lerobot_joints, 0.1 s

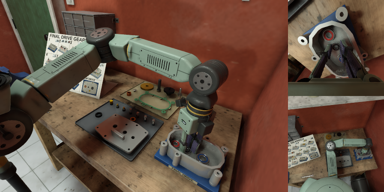R joints -33 109 89 103 71 87 -157, 687 -170 48, 0 0 -100, 100 -5 0, 24. Torso joints 613. Base. Camera 410 -372 432, 40 74 -54, 89 -46 4
{"j1.pos": -33.1, "j2.pos": 109.2, "j3.pos": 88.7, "j4.pos": 102.9, "j5.pos": 70.8, "j6.pos": 87.0, "j7.pos": -156.7, "grip.pos": 20, "t1.pos": 613.4, "forward.pos": 0.0, "left.pos": 0.0, "turn_left.pos": 0.0}

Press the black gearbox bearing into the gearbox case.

{"j1.pos": -33.2, "j2.pos": 109.2, "j3.pos": 88.8, "j4.pos": 103.0, "j5.pos": 70.9, "j6.pos": 86.9, "j7.pos": -156.8, "grip.pos": 32, "t1.pos": 613.2, "forward.pos": -0.1, "left.pos": 0.0, "turn_left.pos": 0.0}
